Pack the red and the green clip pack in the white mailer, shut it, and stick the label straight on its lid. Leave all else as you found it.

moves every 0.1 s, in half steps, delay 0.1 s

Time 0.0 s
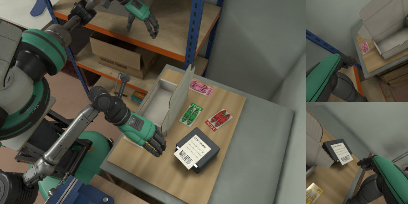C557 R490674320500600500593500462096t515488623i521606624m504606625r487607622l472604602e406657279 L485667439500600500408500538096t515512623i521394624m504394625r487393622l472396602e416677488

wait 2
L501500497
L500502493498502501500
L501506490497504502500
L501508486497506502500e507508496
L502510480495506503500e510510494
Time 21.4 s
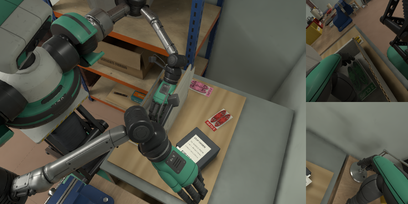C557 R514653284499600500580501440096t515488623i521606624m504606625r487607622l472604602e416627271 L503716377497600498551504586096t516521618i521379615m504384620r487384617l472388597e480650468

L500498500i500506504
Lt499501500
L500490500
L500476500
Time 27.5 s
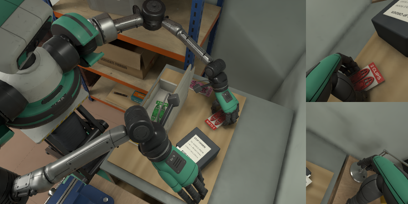C557 R514653284499600500580501440096t515488623i521606624m504606625r487607622l472604602e416628271 L565714362497600496442501581052t515489625i521423626m504422625r487423622l472426609e498650445

L492402498494492494500
L488386496493488493500e485472525
L485380495490486492500e486472523
L480380494489484490500
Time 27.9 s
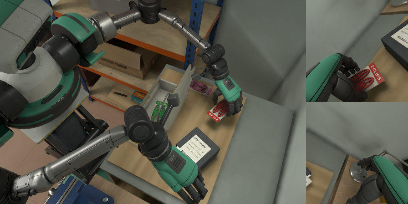C557 R514653284499600500580501440096t515488623i521606624m504606625r487607622l472604602e416628271 L562687361504599490434510575052t515489625i521423626m504423625r487423622l472426609e495645451

L473384493488484488500
L460388492488484488500
L446394493489484490500
L434398491491484489500
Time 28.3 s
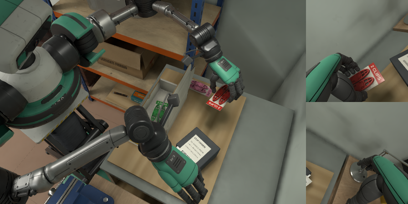C557 R514653284499600500580501440096t515488623i521606624m504606625r487607622l472604602e416628271 L555666359513598483428521566052t515489625i521423626m504423625r487423622l472426609e491643456

L428402493491486489500
L419412493490486492500
L412426495491486494500
L406448496494490494500
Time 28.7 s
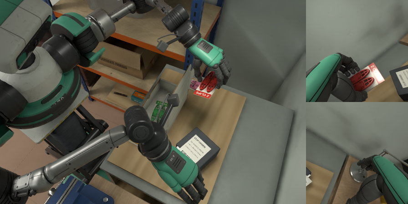C557 R514653284499600500580501440096t515488623i521606624m504606625r487607622l472604602e416628271 L538647358523595479423531555052t515489625i521423626m504423625r487423622l472426609e489641459

L407468498495494496500
L426484501496496498500
L449494501499498498500
L474500499
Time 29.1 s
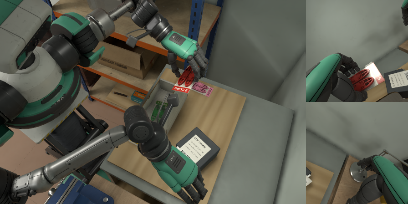C557 R513653284499600500580501440096t515488623i521606624m504606625r487607622l472604602e416628271 L522642358527593477422535551052t515489625i521423626m504423625r487423622l472426609e487640460

L493500500501500502500
hold
hold
B499500501
